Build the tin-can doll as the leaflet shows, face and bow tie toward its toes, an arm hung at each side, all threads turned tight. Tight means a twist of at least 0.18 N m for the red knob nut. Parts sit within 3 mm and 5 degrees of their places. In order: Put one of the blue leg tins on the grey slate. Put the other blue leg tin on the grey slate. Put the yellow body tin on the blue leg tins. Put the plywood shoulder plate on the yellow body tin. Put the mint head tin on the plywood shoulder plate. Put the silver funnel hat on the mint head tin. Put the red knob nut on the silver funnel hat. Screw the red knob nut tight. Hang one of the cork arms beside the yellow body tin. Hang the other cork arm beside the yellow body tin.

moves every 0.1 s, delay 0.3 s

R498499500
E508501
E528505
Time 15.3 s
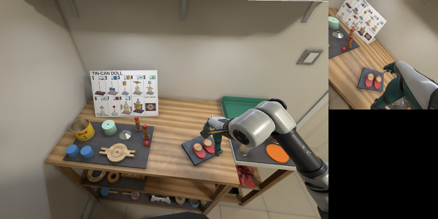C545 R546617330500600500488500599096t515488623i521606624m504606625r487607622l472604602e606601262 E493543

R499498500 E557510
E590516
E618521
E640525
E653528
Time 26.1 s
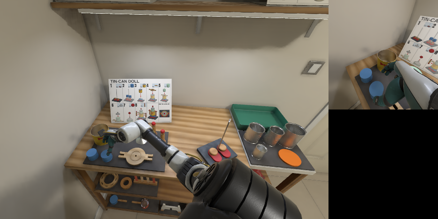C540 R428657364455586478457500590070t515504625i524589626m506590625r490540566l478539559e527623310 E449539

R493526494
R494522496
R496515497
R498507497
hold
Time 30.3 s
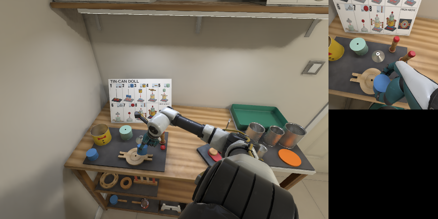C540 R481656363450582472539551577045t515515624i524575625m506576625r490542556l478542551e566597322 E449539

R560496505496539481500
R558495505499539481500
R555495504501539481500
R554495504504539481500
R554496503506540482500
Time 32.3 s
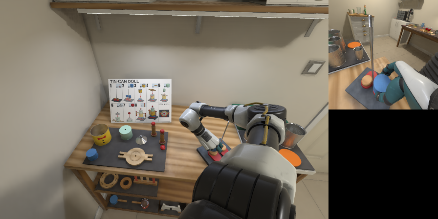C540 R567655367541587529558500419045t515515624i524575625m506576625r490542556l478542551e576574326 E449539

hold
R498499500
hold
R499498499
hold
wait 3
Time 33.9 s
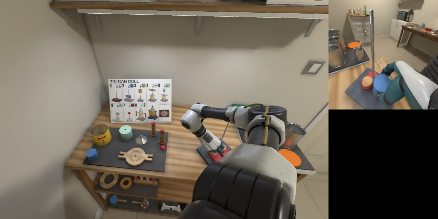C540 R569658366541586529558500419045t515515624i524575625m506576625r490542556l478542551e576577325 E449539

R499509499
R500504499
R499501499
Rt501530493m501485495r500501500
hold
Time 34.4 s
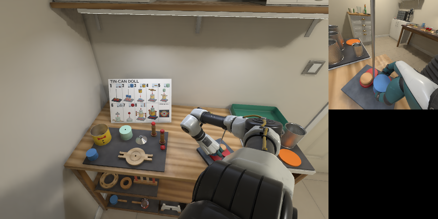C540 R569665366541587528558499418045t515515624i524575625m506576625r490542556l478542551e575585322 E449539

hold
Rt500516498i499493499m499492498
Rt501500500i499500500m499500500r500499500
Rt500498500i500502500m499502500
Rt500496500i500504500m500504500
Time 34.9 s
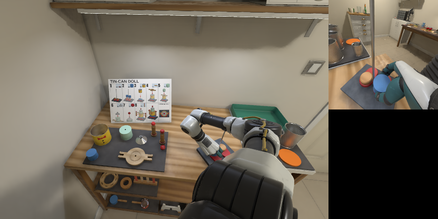C540 R569665366541587528558499419045t515515624i524574625m507576625r490543556l478542551e575586322 E449539

Rt500492500i500511500m500510500r500499502l500499501
Rm500510500r500498503l501497503
Rt500496500i500507500m500506500r500499506l501498505
Rt500500499
R499495499t500501500r500500503
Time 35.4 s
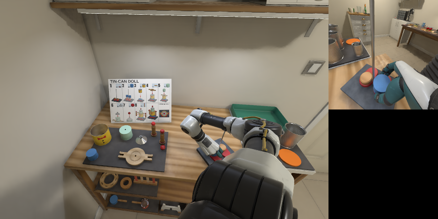C540 R569665366541587528558499419059t515508625i524582626m506583625r490541557l478541551e575586322 E449539

R497490498t500501500r500500502l500501503
R494483496r500500502
R492478495r500500502
R492478495r500500502l500500501
R494483496r500500502
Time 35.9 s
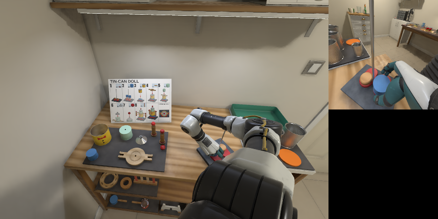C540 R569663366541587528558499419065t515507624i524586626m506587625r490540563l479540557e576582323 E449539

R496490497l500499501
hold
R499497499
Rl501500501
hold
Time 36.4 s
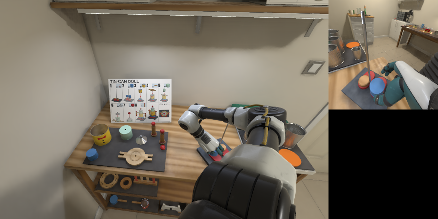C540 R566655364541587529558499419065t515507624i524586626m506587625r490540566l478540559e576575326 E449539

R498498499501501500500t500497500i500503500m500502500
R489499497503506502500
R476499494506513506500m500502500
R458500492511524510500
R444501494515533512500
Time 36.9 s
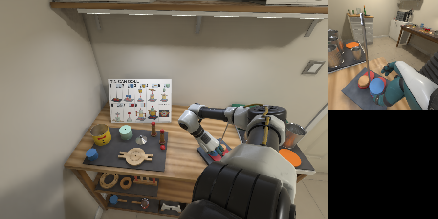C540 R565655364541587529556501417068t515505624i524589626m506588625r490540566l479539560e576576326 E449539

R437503500517539512500
R435504507518543512500
R434506513518544511500
R432507517516545510500
R430506516513544510500
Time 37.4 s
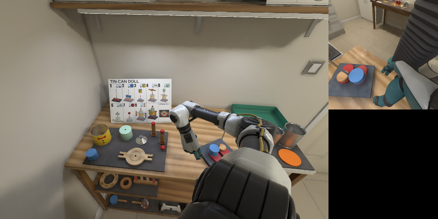C540 R538657363541587527500530405070t515504624i524589626m506589625r490540566l479539560e569589325 E449539

R428504513510542510500
R427501508507537510500
R427499504505532510500
R427497500503527511500
R426497497502524511500
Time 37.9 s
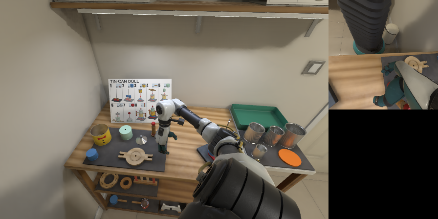C540 R504660370542590513433541439070t515504624i524589626m506589625r490540566l479539560e550604325 E449539

R427498496502521511500
R427498496503519511500
R428498496503518511500
R428498496503518511500
R427498496503518510500
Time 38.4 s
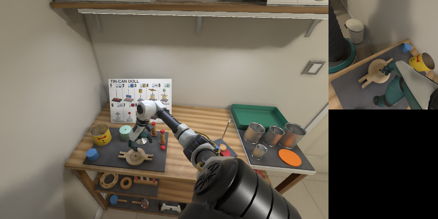C540 R466660369529596501408528473070t515504624i524589626m506589625r490540566l479539560e529611324 E449539

R427497495503518510500
R429495493503518509500
R431494492503517509500
R438493491503515508500
R448494491502513507500
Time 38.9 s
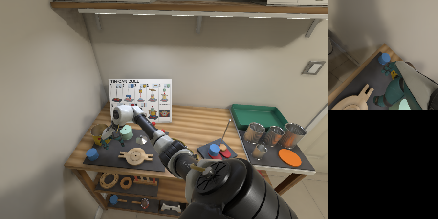C540 R430659367512599498401512505070t515504624i524589626m506589625r490540566l479539560e507613319 E449539

R463494492502509506500
R476495494501506504500
R489497496
hold
hold
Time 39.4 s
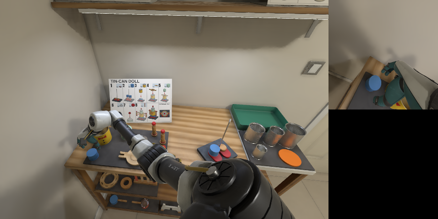C540 R406656364501600499403501524070t515504624i524589626m506589625r490540566l479539560e493611315 E449539

hold
hold
hold
hold
R501498498
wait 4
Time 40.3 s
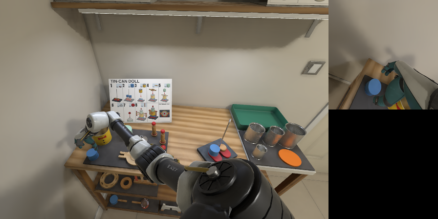C540 R405656363501600500403501525070t515504624i524589626m506589625r490540566l479539560e492611314 E449539

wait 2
R500508499
R500519499501500501500
R500527499
R500527499
R500522499
R501515498
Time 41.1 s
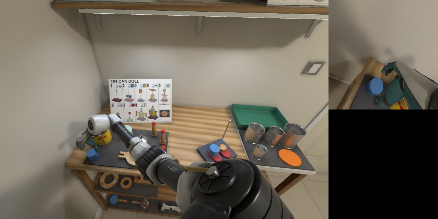C540 R405663364500600500403500525070t515504624i524589626m506589625r490540566l479539560e492612314 E449539

R501507498
hold
hold
hold
Rt500505500i500496500m500495500
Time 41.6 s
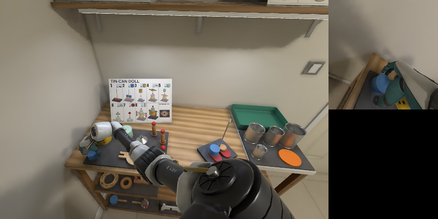C540 R405671364500600500403500525070t515504624i524589626m506589625r490540566l479539560e491611313 E449539

hold
Rt500505500i500496500m500495500
Rt500505500i500496500m500495500
Rt500504500i500495500m500495500
Rt500504500m500495500
R500498499t500504500i500495500m500495500
Rt500504500i500495500m500495500
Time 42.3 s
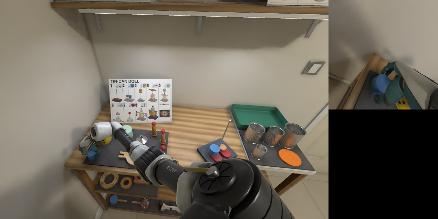C540 R405671364500600500403500525058t515510624i524584626m506582625r490540566l479539560e491612313 E449539

Rt500504500i500495500m500495500
Rt500499500i500495500m500500499
Ri500498500
Rt500511498i499496499m500494498r500500499l500500499
Rt501524496i499491498m500489497r500500497l500500497
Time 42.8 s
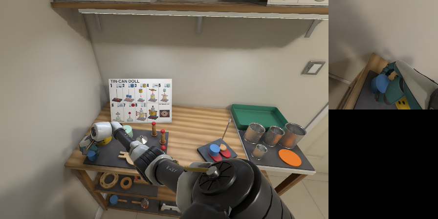C540 R405671364500600500403500525049t515513625i524577626m506577626r490540566l479539560e491611313 E449539

Rt502531493i499487497m500485496
Rr500500497
Rt502529493i498485497m499485496r500500497l501501498
Rl501501498
Rr500500497l501501498
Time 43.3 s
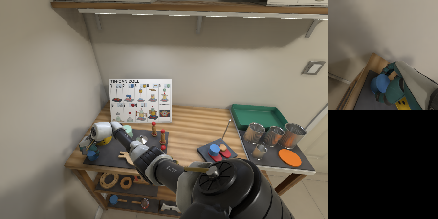C540 R405671364500600500403500525045t515515624i524576625m506576625r490540563l479539557e491611313 E449539

Rm500485496r500500497l500500498
R500496499
R500490499r500501497l500500498
R501482499
R508475501502501500500
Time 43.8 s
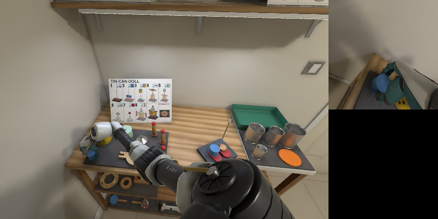C540 R405671364500600500403500525045t515516624i524575625m506576625r490540559l479540554e491611313 E449539

R517472505503501501500r499501499l500501498
R533477510504502502500
R547486511503503503500
R556496510499504503500r500502499
R559502507494505502500
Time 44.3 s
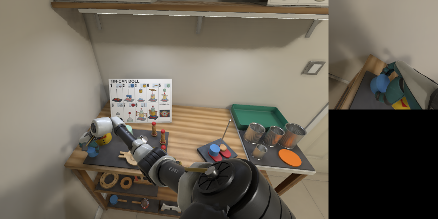C540 R409661366499600503403498526045t515516624i524575625m506576625r490541557l478541552e499615314 E449539

R560505505491505500500
R559505503492504497500
R557499499498501495500
R554492494504496493500
R546485489511491492500
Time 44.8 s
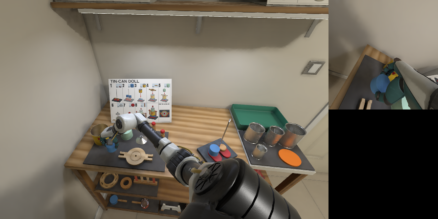C540 R437661370496600498406497534045t515516624i524575625m506576625r490543556l478541551e526618317 E449539

R536481486514488492500
R523482488513489493500
R513486492510492495500
R505492496
hold
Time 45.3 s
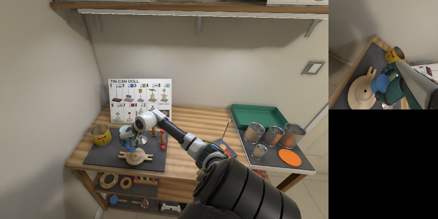C540 R460656366507599512403504523045t515516624i524575625m506576625r490543556l478541551e548612318 E449539

hold
hold
hold
R499498500
hold
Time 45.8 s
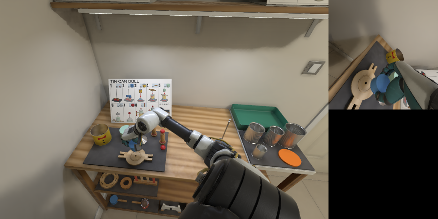C540 R463653366510598518402506519045t515516624i524575625m506576625r490543556l478541551e551611318 E449539

hold
hold
B500500497
B500500486
B500500472
B500500458
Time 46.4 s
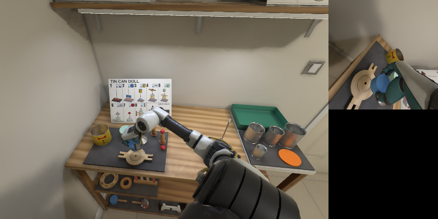C540 R463653366510598518402506519045t515516624i524575625m506576625r490543556l478541551e550611318 E449539

B500500446
B500500437
B500500431
B500500428
B500500429
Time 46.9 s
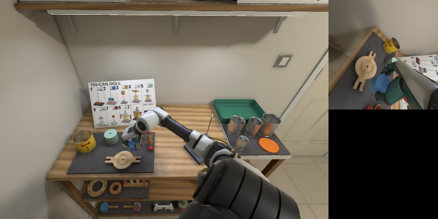C540 R463653366510598518402506519045t515516624i524575625m506576625r490543556l478541551e550611318 E449539

B500500435
B500500443
B500500452
B500500466
B500500481
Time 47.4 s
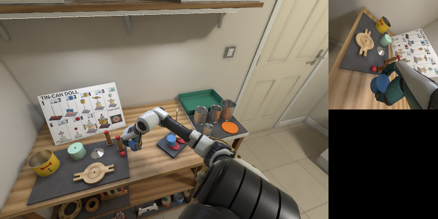C540 R463653366509598518402506519045t515516624i524575625m506576625r490543556l478541551e550611318 E449539

hold
hold
hold
hold
hold
